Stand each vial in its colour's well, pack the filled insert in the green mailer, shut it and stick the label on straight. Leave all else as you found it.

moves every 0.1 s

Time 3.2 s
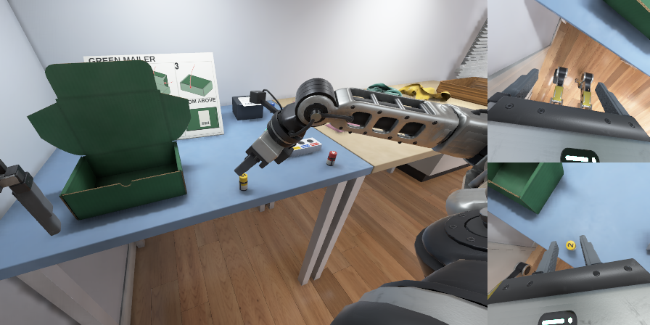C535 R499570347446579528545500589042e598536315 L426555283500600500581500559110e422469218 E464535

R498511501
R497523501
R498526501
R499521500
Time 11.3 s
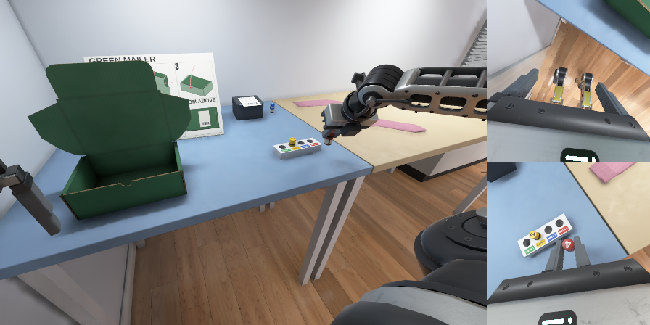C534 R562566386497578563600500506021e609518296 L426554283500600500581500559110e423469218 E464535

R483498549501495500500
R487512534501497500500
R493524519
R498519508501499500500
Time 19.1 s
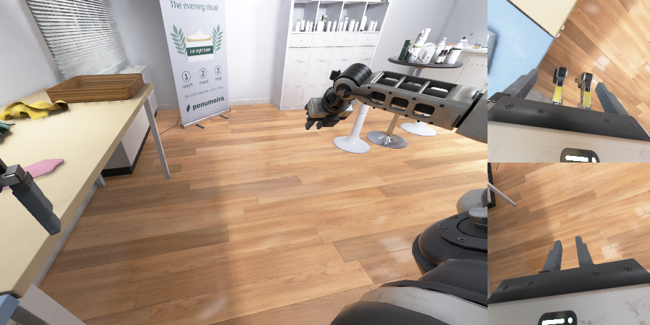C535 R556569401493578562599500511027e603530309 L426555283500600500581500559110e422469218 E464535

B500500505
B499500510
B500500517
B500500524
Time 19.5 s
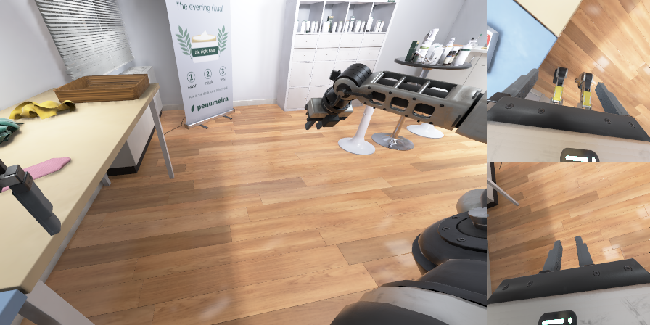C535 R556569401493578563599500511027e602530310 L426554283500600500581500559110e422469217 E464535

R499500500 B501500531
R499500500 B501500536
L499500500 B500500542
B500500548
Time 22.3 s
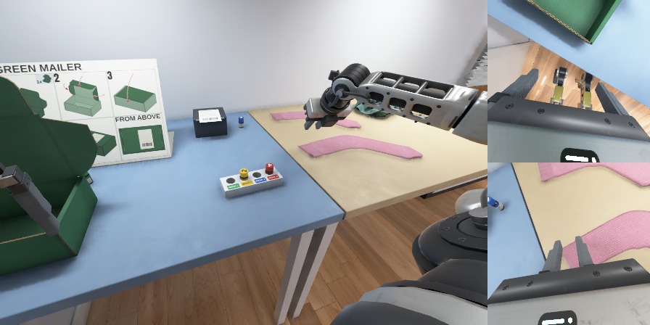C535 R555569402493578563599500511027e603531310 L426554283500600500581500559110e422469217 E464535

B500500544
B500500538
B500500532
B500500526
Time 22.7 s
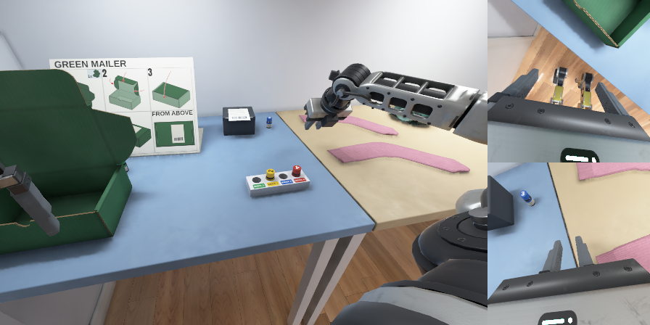C535 R555569402493578563599500511027e602530311 L426555283500600500581500559110e422469216 E464535

R501500499 L501500501 B500500519
B500500512
R501500500 B500500506
R501500500
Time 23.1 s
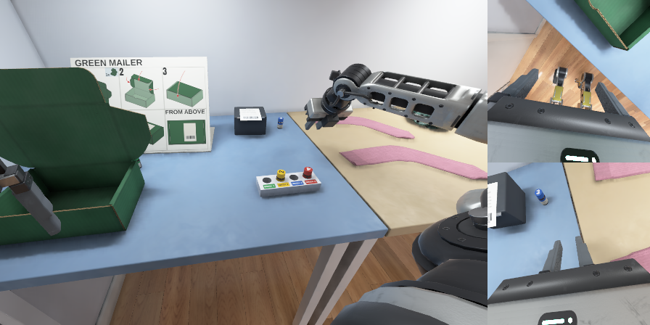C535 R556569401493578563599500511027e603530309 L426554283500600500581500559110e422469217 E464535

hold
hold
hold
R490498519500501500515
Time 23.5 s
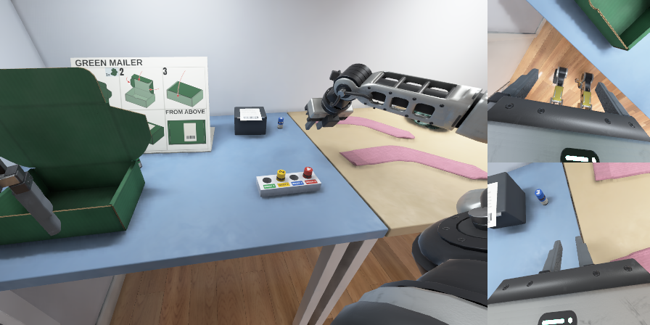C535 R556569401493578563599500511027e603530309 L426554283500600500581500559110e422469217 E464535

R480497537501502500500
R475499544500502500500
R475497544501503500500
R475496543
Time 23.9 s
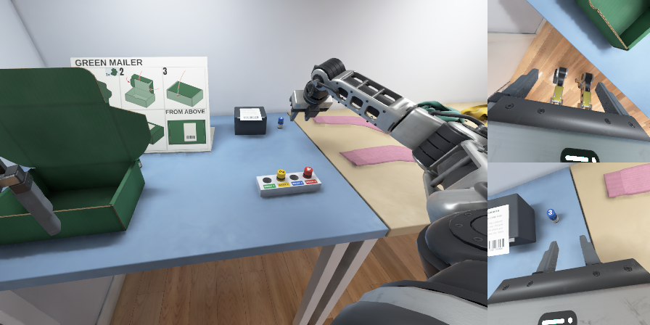C535 R547568419494577563600501508042e586545325 L426554283500600500581500559110e422469217 E464535

R475497543501502499500
R477503540501502499500
R480508534501502500500
R488507520
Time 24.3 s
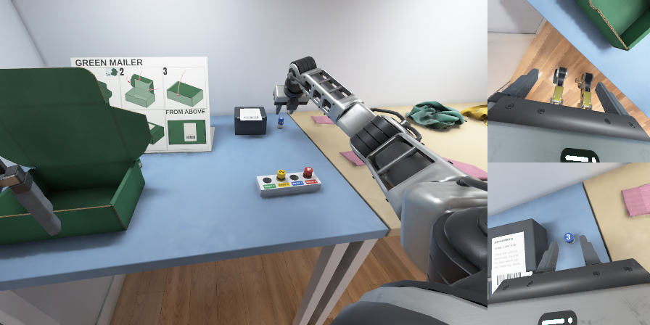C535 R538568434496577563600500506042e563545335 L426555283500600500581500559110e423469217 E464535

hold
hold
R500500501501500499500
R500500501
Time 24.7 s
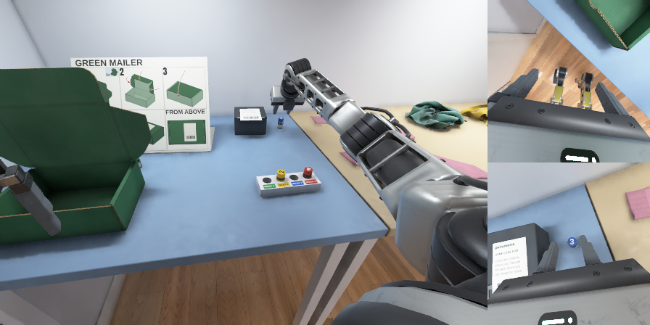C535 R536569437497577564600500505042e560545336 L426554283500600500581500559110e422469217 E464535

hold
hold
hold
R502511505
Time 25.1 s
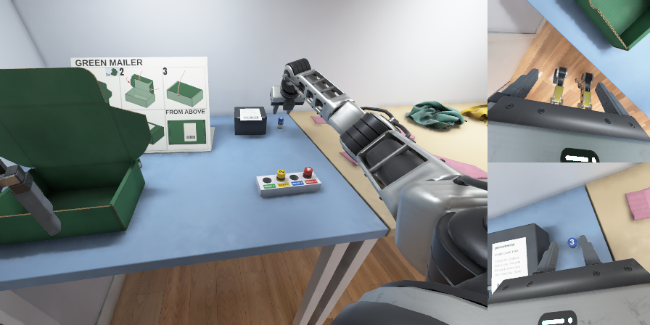C535 R536570438497576564600500505042e561545336 L426555283500600500581500559110e422469218 E464535

R504522510
R502526508
R500522503
R500513500
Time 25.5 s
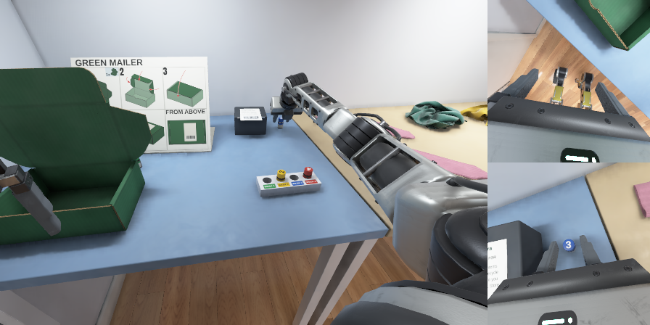C535 R537580440497577564600500505042e558547336 L426555283500600500581500559110e422469217 E464535

hold
hold
R500500500500500500473
hold
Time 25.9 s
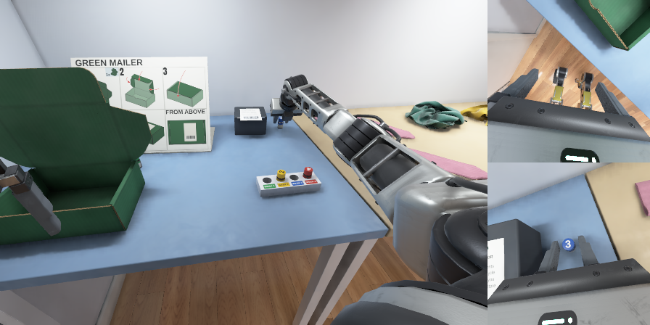C535 R537580440497577564600500505023e558548336 L426555283500600500581500559110e422469217 E464535

R500500500
hold
hold
R500499500500500500492
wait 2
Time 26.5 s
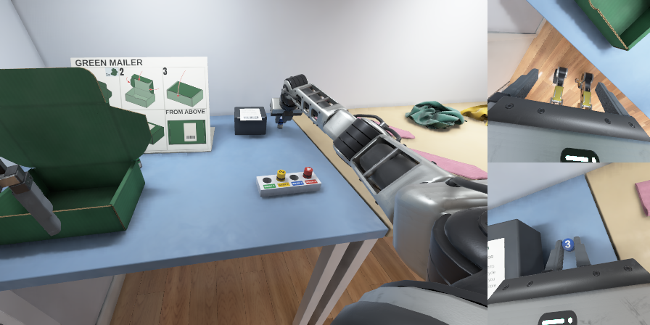C535 R537580440497577564600500505021e558548336 L426555283500600500581500559110e422469217 E464535

hold
R500478498
R501458493
R502462479
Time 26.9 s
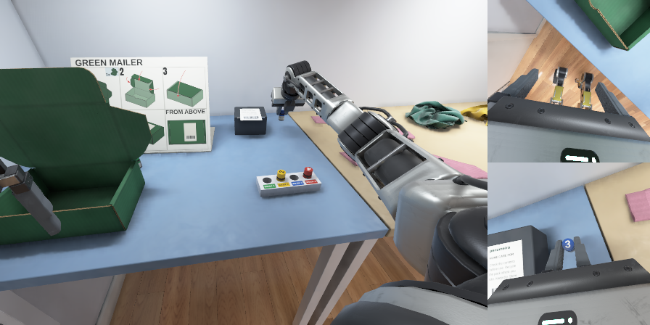C535 R537569438497576564600500505021e560545336 L426555283500600500581500559110e422469218 E464535

R502479465
R502490456
R501493450
R501495446
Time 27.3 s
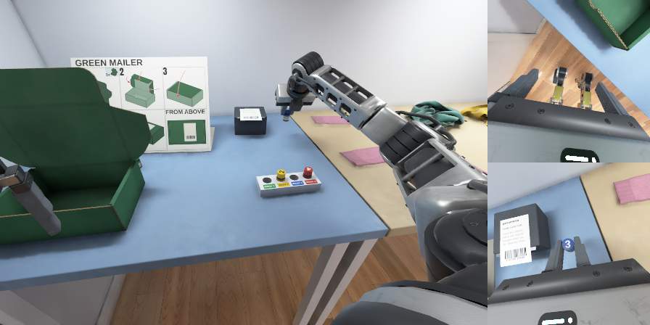C535 R537564421497576565600499505021e578546329 L426555283500600500581500559110e422469217 E464535

R502496445
R502497446
R500497447
R498499456499494501500
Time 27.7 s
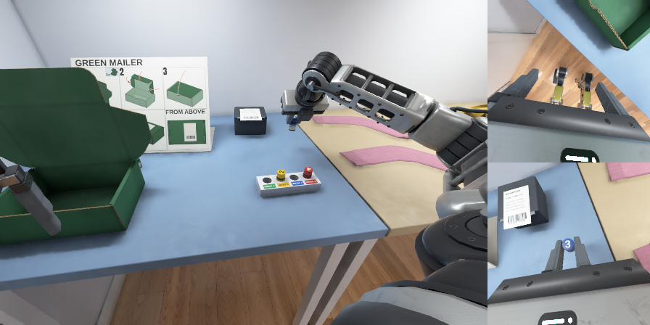C535 R538562395496576565600500506021e594540319 L426555283500600500581500559110e422469218 E464535

R497500469499487501500
R497501478499483500500
R496501481499481500500
R496501480499481500500
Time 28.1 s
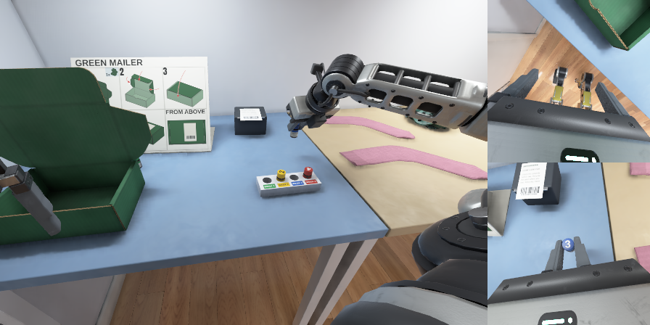C535 R537562385480577561595500531021e603529309 L426555283500600500581500559110e422469217 E464535

R496500480500481500500
R495501480500481500500
R496501480500481501500e508486481
R496501479500481501500e508492482
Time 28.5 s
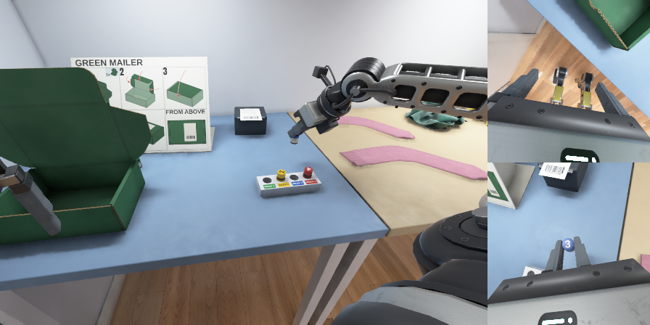C535 R535563376463576553582500557021e608520299 L426555283500600500581500559110e422469217 E464535

R496501479500482500500e506493485
R496501479500482500500
R496502479500481500500
R496501479500481500500
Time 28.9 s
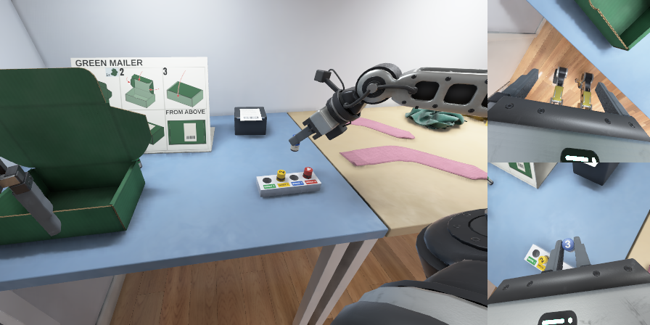C535 R533563367450576541563500577021e611518293 L426555283500600500581500559110e422469218 E464535

R497501479500481499500
R497501479500481499500
R497502478499481500500
R497503480499481500500
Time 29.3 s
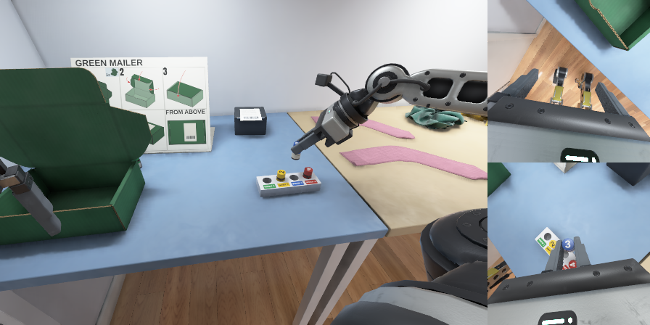C535 R532564357441576525539500592021e612519290 L426555283500600500581500559110e422469218 E464535

R498504482500481500500
R498512486500486500500
R499524490500493500500
R499523494
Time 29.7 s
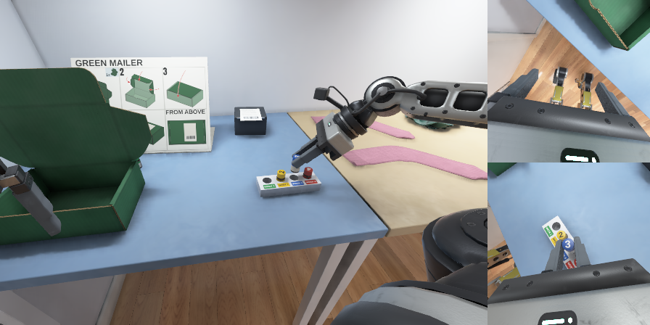C535 R531571352437576515523500597021e613520290 L426555283500600500581500559110e422469217 E464535

R500511498
hold
hold
R501502500
R501505500
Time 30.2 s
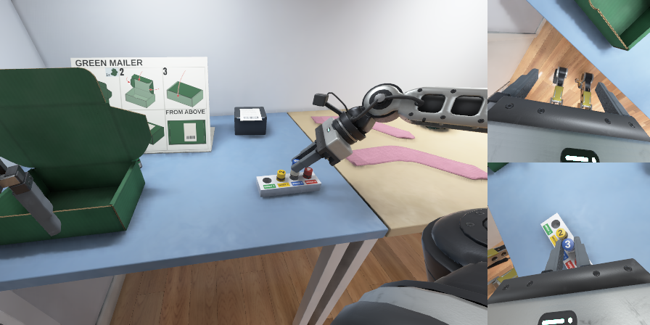C535 R531573352437577515523500597021e613520290 L426555283500600500581500559110e422469218 E464535

R501507500
R500509499
R500513500
R500515500
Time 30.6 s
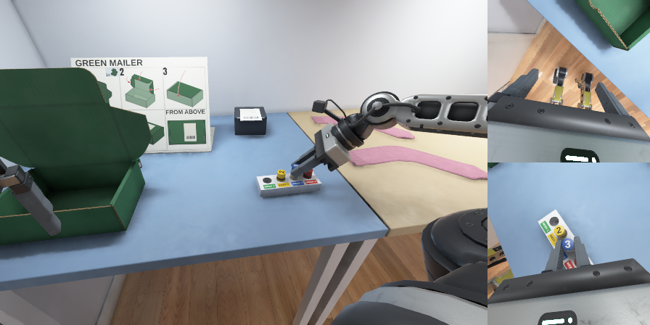C535 R531577352437576515523500597021e612520290 L426555283500600500581500559110e422469218 E464535

R500510500
R500503500
hold
hold
R500500500500499500510
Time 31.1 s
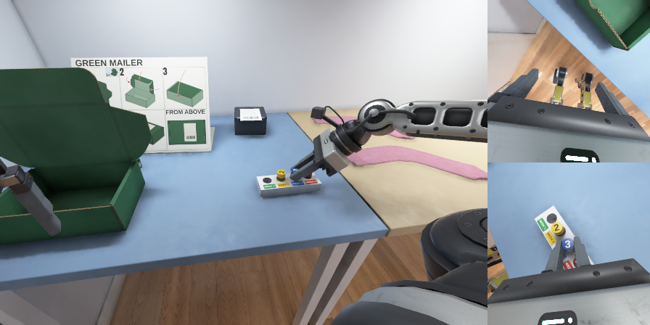C535 R531579352437577515523500597021e612520291 L426555283500600500581500559110e422469217 E464535

R500500500500499500506
R500500500500500500500
hold
R499490500
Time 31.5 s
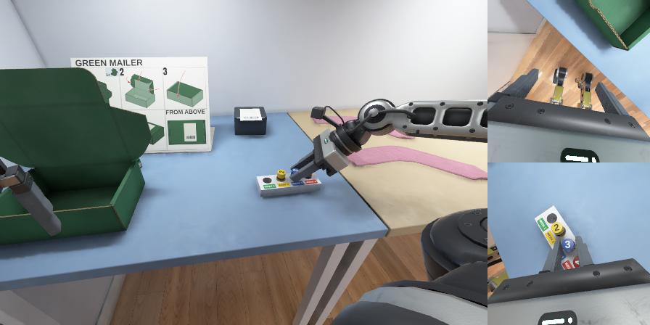C535 R531579352437577515523500597027e612520291 L426555283500600500581500559110e422469217 E464535

R497474501
R486469504500498500515
R469479509500495500500
R456491513500493500500
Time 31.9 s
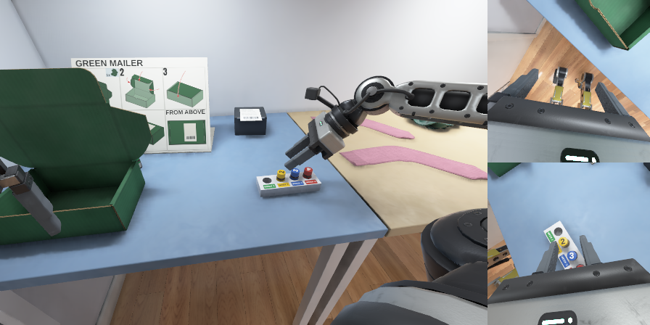C534 R525569354437577512519500598042e610522296 L426555283500600500581500559110e422469218 E464535

R451497515500492501500
R450498514500492501500
R450498514500493500500
R451498515500493500500
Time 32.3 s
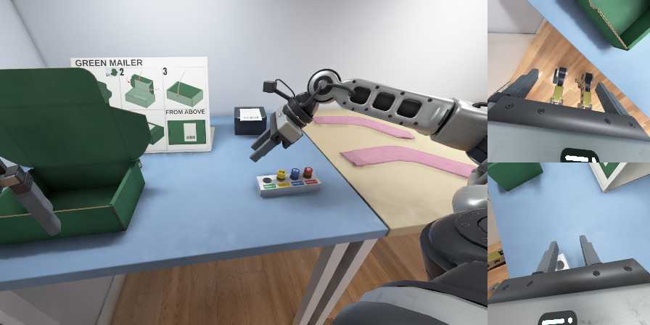C535 R503568360436576504507500600042e597537316 L426555283500600500581500559110e422469217 E464535

R451498515501492501500e455521536
R450498514501492501500
R451498514501493500500
R451499514500493500500
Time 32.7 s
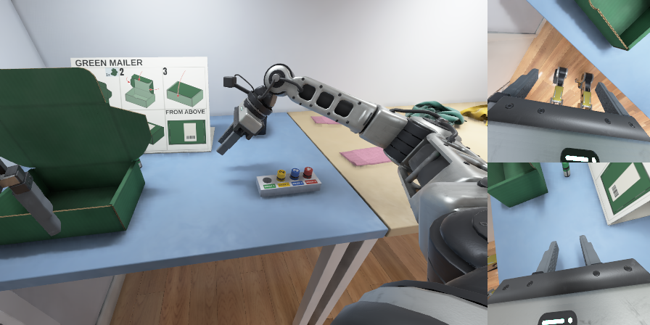C535 R481567366435576497495500600042e576545331 L426555283500600500581500559110e422469217 E464535

R451499514500492501500
R450499514500492501500
R450498513501493501500
R452499509501494500500
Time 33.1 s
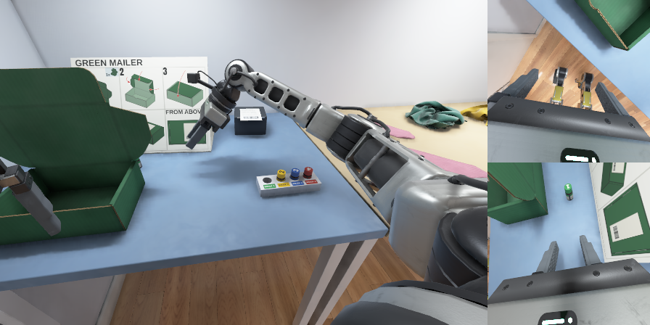C535 R460566372435576489483501599042e551545337 L426555283500600500581500559110e422469217 E464535

R454500504501496500500
R456500501
R458501498
R459501496
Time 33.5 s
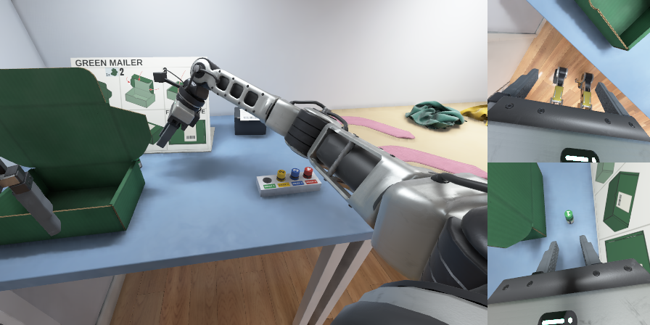C535 R440566372436576486479500598042e531542337 L426555283500600500581500559110e422469217 E464535

R458501495
R461504495
R466509495
R477509497
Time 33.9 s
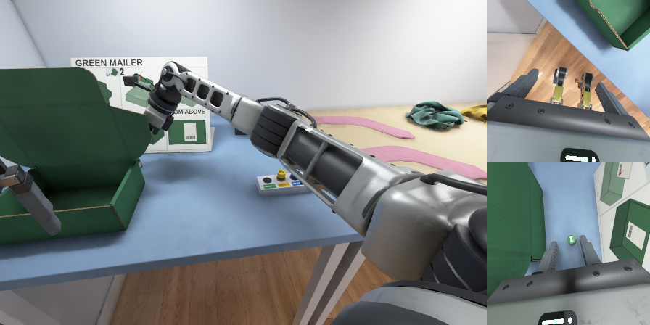C535 R423569370436576487480500598042e514539332 L426555283500600500581500559110e422469218 E464535

R490504499
hold
hold
hold
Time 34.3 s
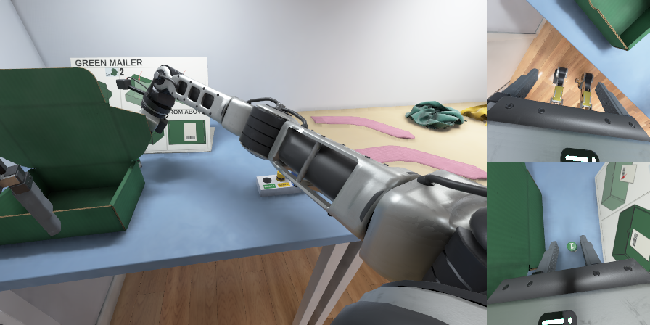C535 R421570369436576487480500598042e511539331 L426555283500600500581500559110e422469217 E464535

R498512501
R497523501
R498526500
R500521500
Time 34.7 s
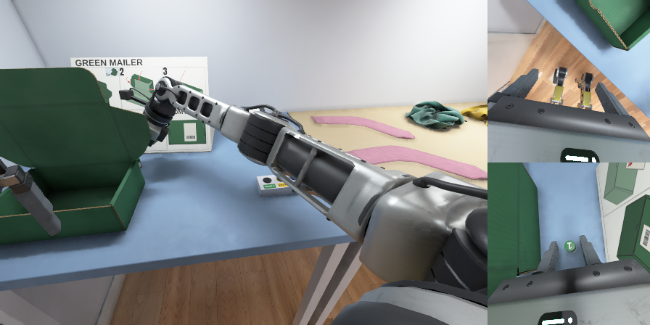C535 R420577370436576487480500598042e510542330 L426555283500600500581500559110e422469217 E464535

R500512500
hold
hold
R500499500500500500473
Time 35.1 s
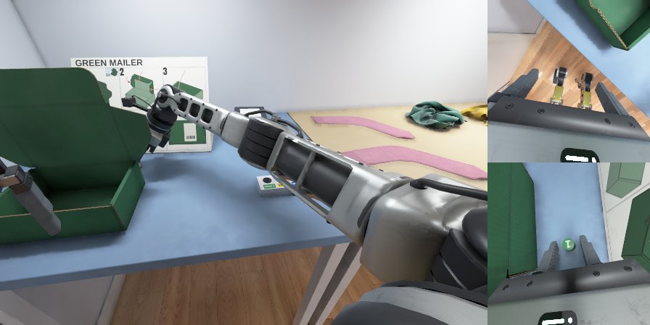C535 R420580370436576487480500598042e510544330 L426555283500600500581500559110e422469217 E464535

hold
R500500500
hold
hold
R500500500500500500492
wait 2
R502484500
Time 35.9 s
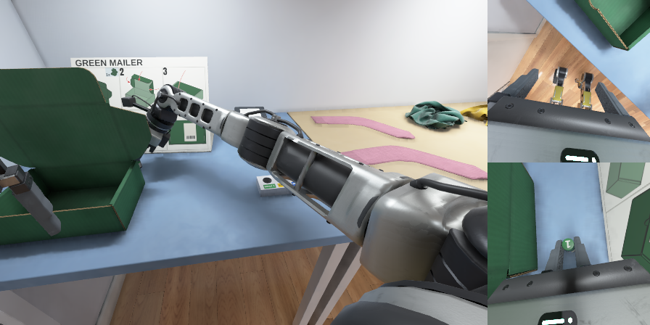C535 R420580370436576487480500598021e510544330 L426555283500600500581500559110e422469217 E464535

R506470501
R521471503
R537482505
R547490507
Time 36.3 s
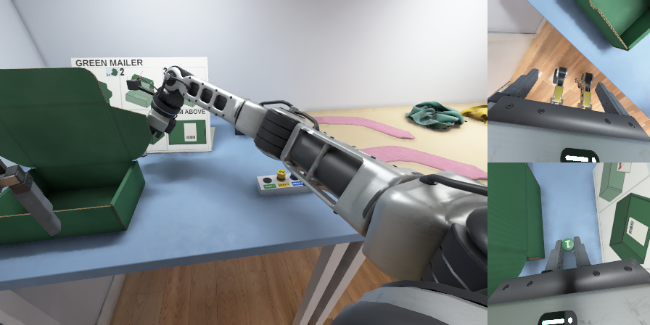C535 R429569371436576488480499598021e520541334 L426555283500600500581500559110e422469217 E464535

R550492507
R551494505
R551495503
R551496498499502500500
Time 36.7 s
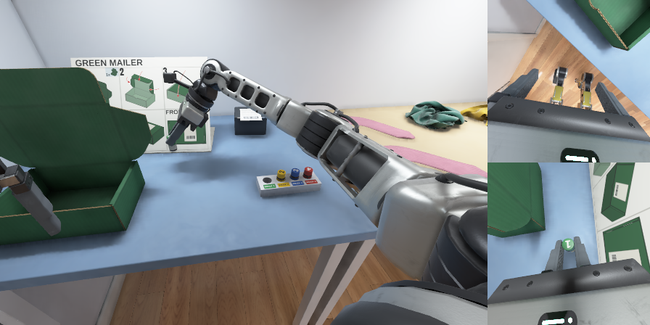C535 R451567373436576488480499598021e541544338 L426555283500600500581500559110e422469217 E464535

R550496493499504500500
R549498488500506500500
R547498484499508500500
R547499481499508500500
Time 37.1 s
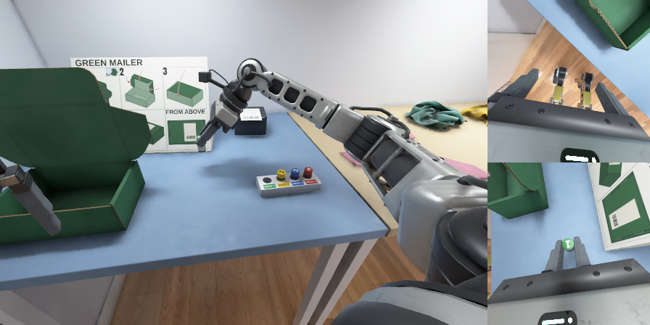C535 R472565369435576494490500599021e565545335 L426555283500600500581500559110e422469217 E464535

R547499480500508500500
R546499480499508500500
R546498480499508500500
R546498480499508500500
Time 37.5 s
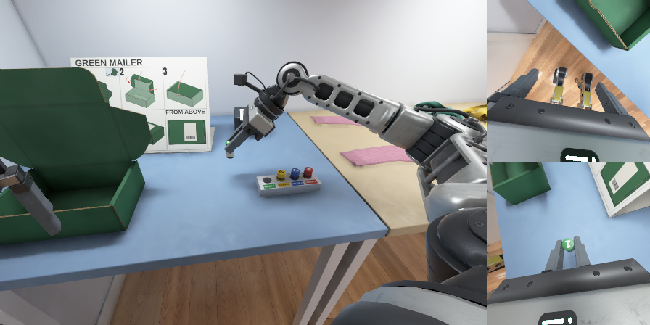C535 R492565360434575502502500600021e589541323 L426555283500600500581500559110e422469217 E464535

R546498480500508500500
R546499480500508500500
R547499480500508500500
R547499480499508500500e529470447
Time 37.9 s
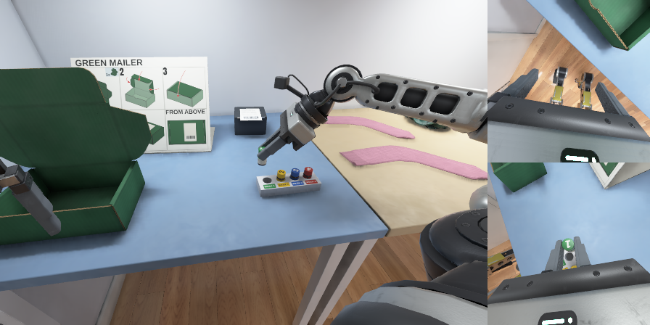C535 R513564351435575510515499599021e607527303 L426555283500600500581500559110e422469217 E464535

R543498481499507500500e522475448
R526499489500505500500e511486468
R509500496
hold
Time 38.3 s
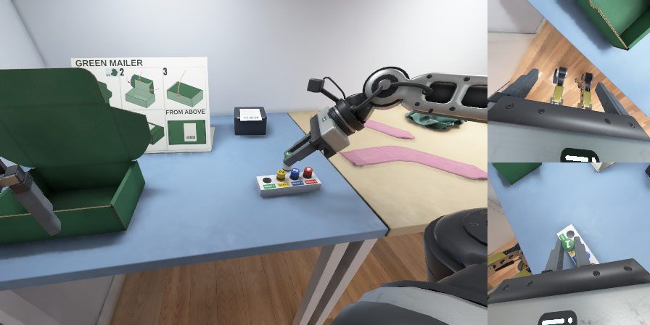C535 R525563346436575515523500597021e613520289 L426555283500600500581500559110e422469218 E464535

R500500501
hold
hold
R483502504
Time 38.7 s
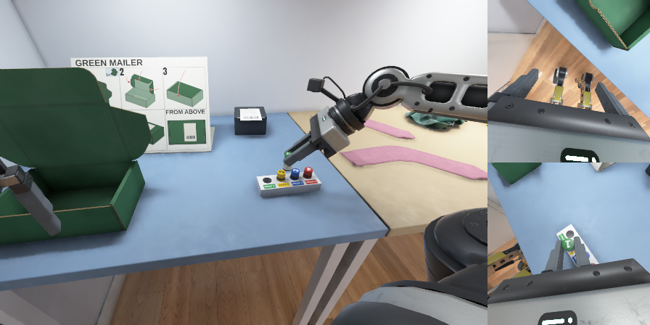C535 R524563346436575515523500597021e613520289 L426555283500600500581500559110e422469218 E464535

R468504508
R471511507
R484517503500500500500
R494520501
